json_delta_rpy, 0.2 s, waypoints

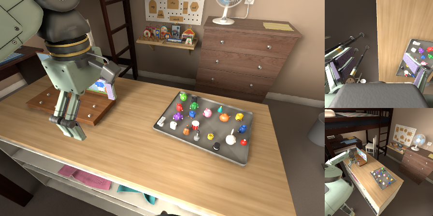R 484 182 1100, 0 0 -100, 97 -26 0, 120. Base. Head 5 42. Camera 239 8 1355, 74 6 -67, 9 -100 0

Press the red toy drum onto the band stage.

{"arm": {"position": {"x": -0.1, "y": -0.3, "z": 0.1}}, "base": {"forward": 14.3, "left": 36.0, "turn_left": -2.0}, "head": {"pan": 0.1, "tilt": 0.0}}
